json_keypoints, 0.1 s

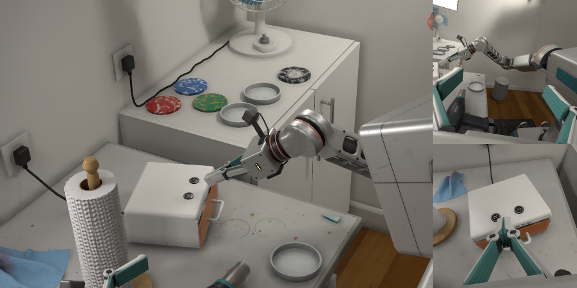R 771 -363 139, 80 16 -58, 20 -98 0, 0. L 525 113 339, -23 -97 -7, -97 23 4, 144. Camera 82 692 1043, 45 -71 -54, -86 -51 -5
{"right": {"points": [674.8, -382.5, 208.2, 768.6, -353.2, 138.7, 772.6, -372.8, 138.7]}, "left": {"points": [552.5, 229.3, 347.6, 445.1, 131.5, 342.9, 604.7, 94.2, 335.9]}}

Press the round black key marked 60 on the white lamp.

{"right": {"points": [707.2, -356.5, 203.0, 801.4, -326.7, 134.2, 805.5, -346.8, 134.2]}, "left": {"points": [552.6, 229.4, 347.7, 445.3, 131.5, 342.9, 604.8, 94.3, 335.9]}}
